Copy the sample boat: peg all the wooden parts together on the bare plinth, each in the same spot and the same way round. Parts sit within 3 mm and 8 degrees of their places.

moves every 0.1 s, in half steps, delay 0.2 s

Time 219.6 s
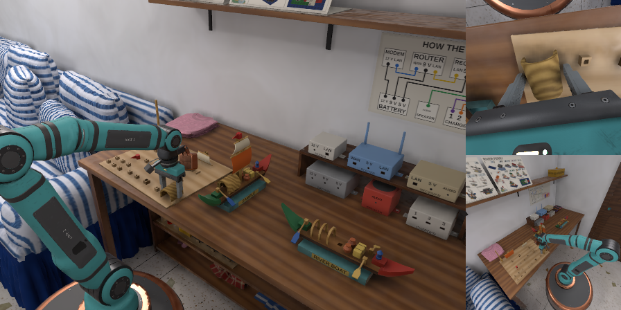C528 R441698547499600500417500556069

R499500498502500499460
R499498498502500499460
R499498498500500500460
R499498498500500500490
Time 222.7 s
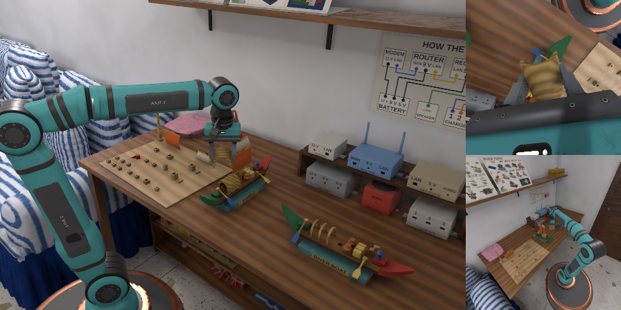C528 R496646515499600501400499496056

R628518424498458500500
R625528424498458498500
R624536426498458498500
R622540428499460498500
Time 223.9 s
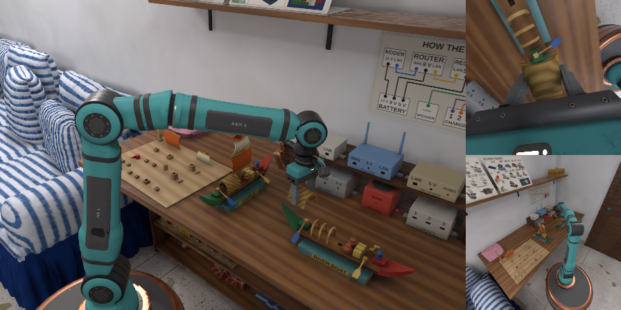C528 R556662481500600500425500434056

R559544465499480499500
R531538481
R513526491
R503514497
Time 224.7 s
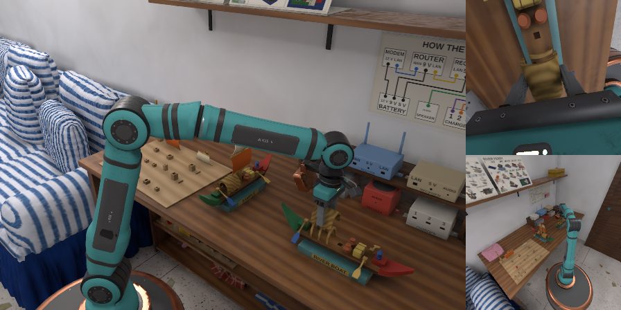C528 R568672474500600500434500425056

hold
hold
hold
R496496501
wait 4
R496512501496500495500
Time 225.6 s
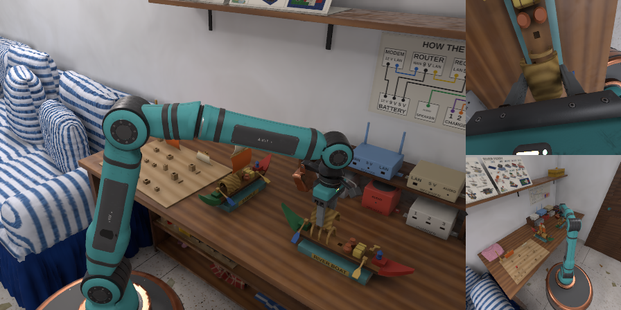C528 R568672474500600500434500425056

R496528501492500491500
R494536502490500488500
R494532502488500486500
R494524502
R496516501
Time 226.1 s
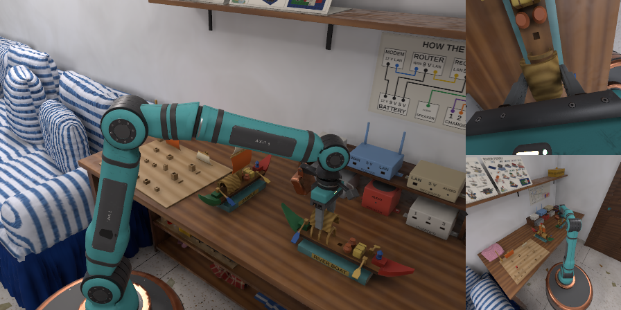C528 R568676475504600496434499425056

R497514500
R499514498
R500510497
R502506496
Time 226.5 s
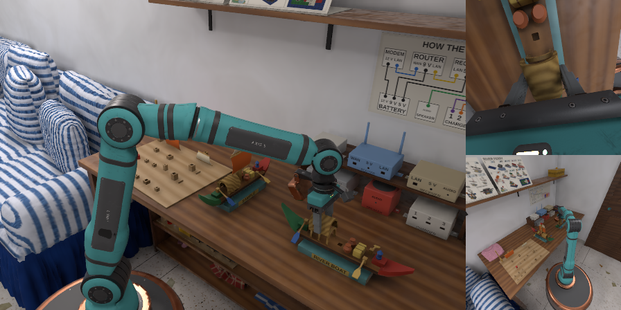C528 R567680475507599493434499425056

R500502497503500503500
R500502500508500506500
R498502501512500511500
R498502501513498513500
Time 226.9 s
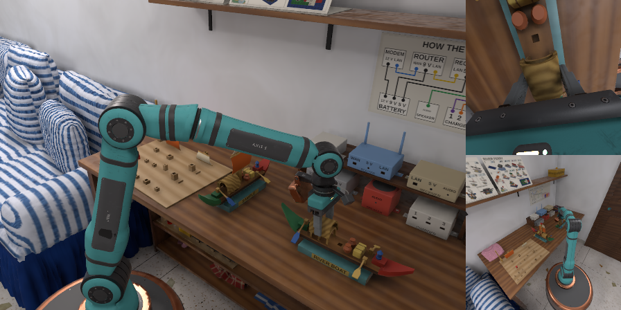C528 R568681474507600494434499425056

hold
hold
R497496500501500502500
hold
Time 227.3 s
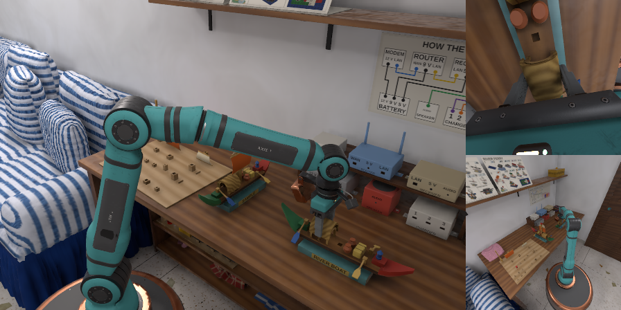C528 R568682474501600500435500424056

hold
R497510500
R497522500
R497524500
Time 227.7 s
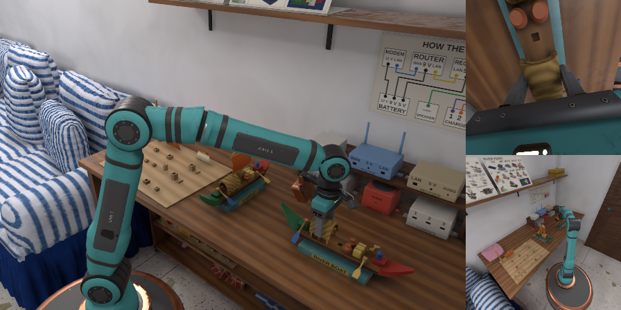C528 R568682474500600500435500424056

R497518500
hold
hold
hold
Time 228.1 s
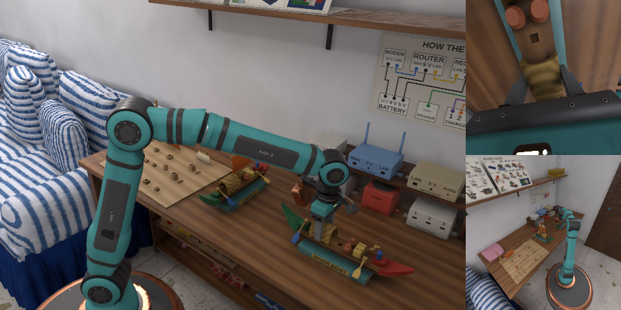C528 R568686474500600500435500424056

R497502500500500500510
R497502500500500500509
R497500500
hold
hold
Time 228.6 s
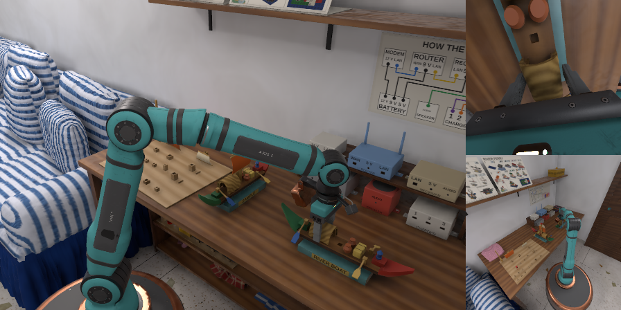C528 R568686474500600500435500424065

hold
R497480500
R497462500
R497440500
R496428501
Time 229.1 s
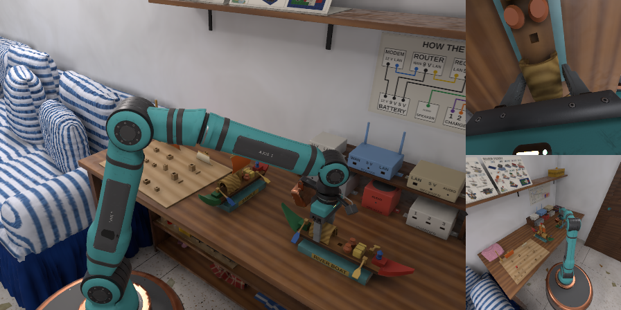C528 R568685474500600500435500424065

R488424513
R474426531
R449434557
R430440578
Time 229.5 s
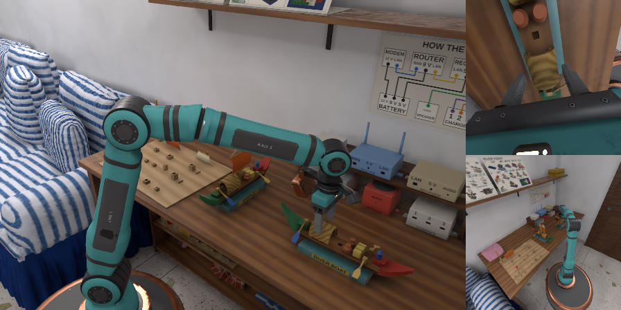C528 R567674475500600500435500424065

R416444596500502500500
R410448604500502500460
R410448607500502500460
R409446606501500502460
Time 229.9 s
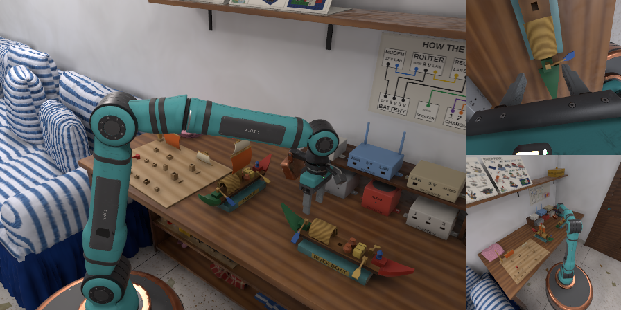C528 R556665488500600500434500425065

R408442604
R410438603
R409436603
R412434603
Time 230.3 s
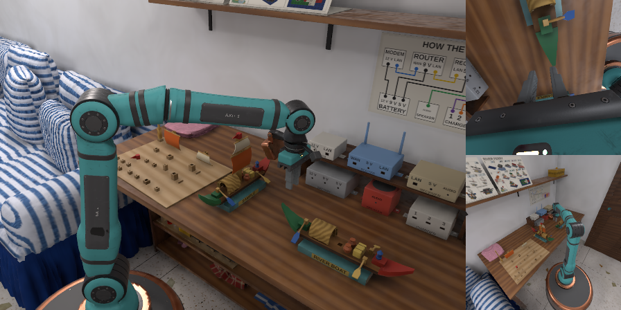C528 R542657505500600499434500425024

R412434603500502500500
R412434603
R411432602
R412434602
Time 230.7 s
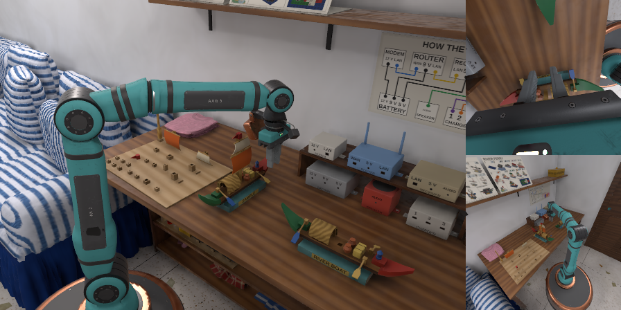C528 R529647521500600499434499425024

R410434604
R410438604
R410442607
R410446607
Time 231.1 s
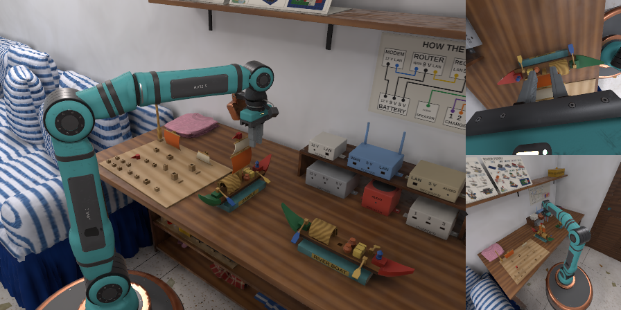C528 R515636538500600499433500425024

R409450608503500500500
R406456608
R406462611
R404470612501502501500
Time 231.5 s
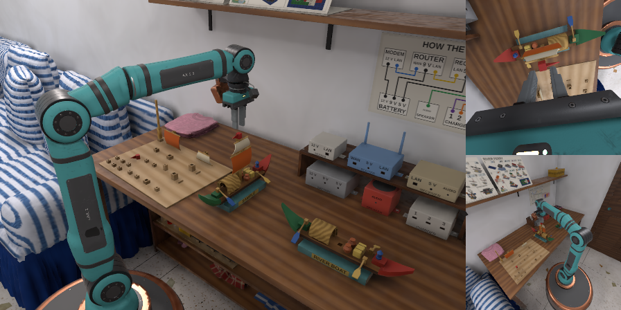C528 R501628555501600499433500425024

R406478613
R403484614
R404492614
R402498613
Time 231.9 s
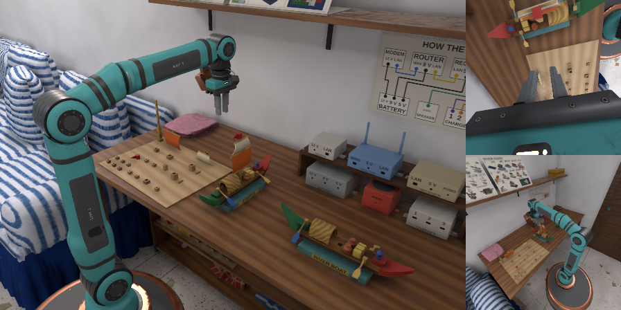C528 R486624573501600499433500426024

R404506614
R404512614
R404518614
R405522613
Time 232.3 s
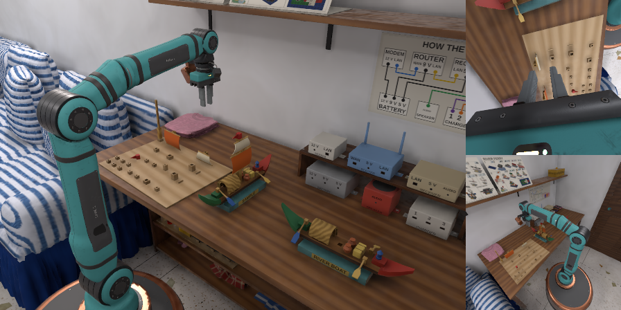C528 R470624591501600499433500426024

R404526611501502501500
R405528613
R406528613
R405528612
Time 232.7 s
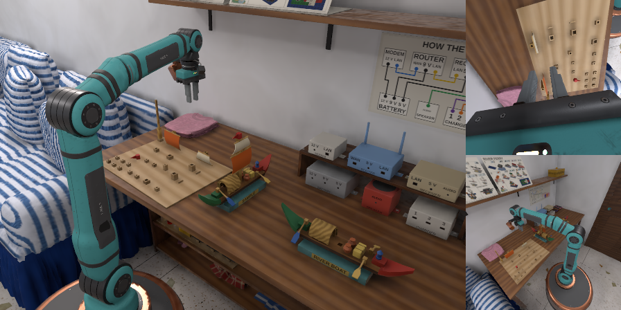C528 R455627609500600499432500426024

R406528611
R407528611
R405522612
R405520612
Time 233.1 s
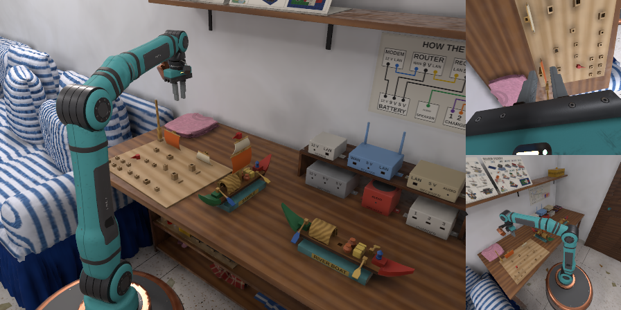C528 R440632627500600499432500427024

R405514612
R407512611503502500500
R410512605
R416514597
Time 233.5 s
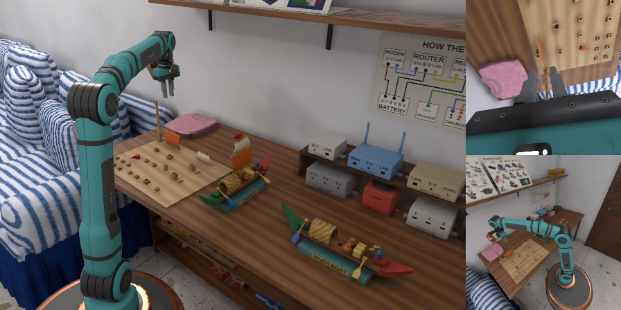C528 R425635645500600499432500427024

R432522577501500501500
R452528557
R472530532
R487524512
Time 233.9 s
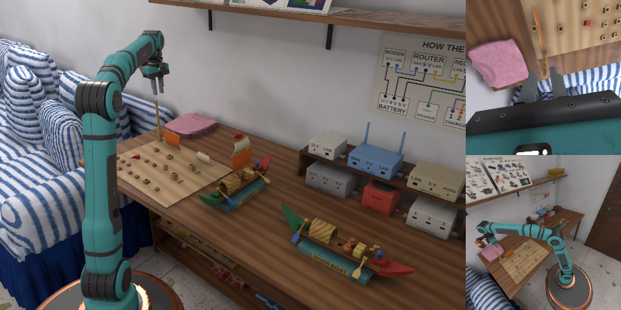C528 R412638660500600500431500427024

R494516503
hold
hold
hold
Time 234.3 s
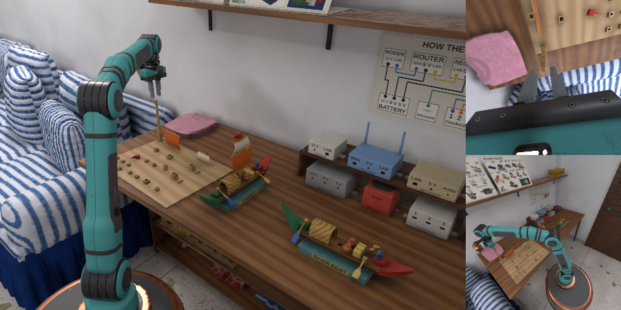C528 R410643663500600500431500427024

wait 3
R502496496
R503496494
hold
hold
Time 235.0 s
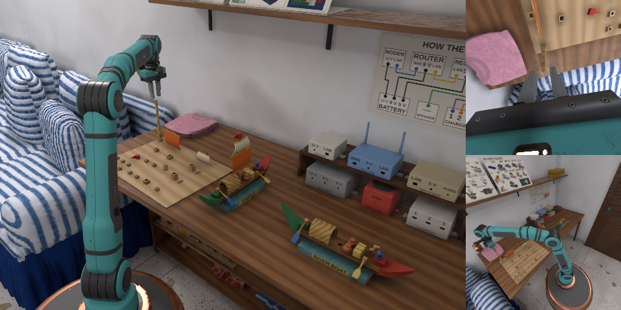C528 R410643663500600500431500427024

hold
R500516497
R499534499
R499554499
R499564499
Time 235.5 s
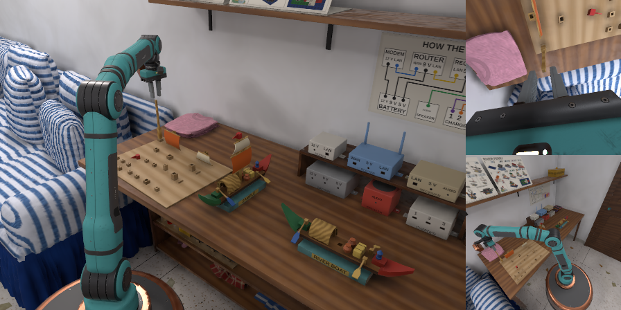C528 R410644663500600500431500427024

R499570499
R499570499
R500562497
R500552497
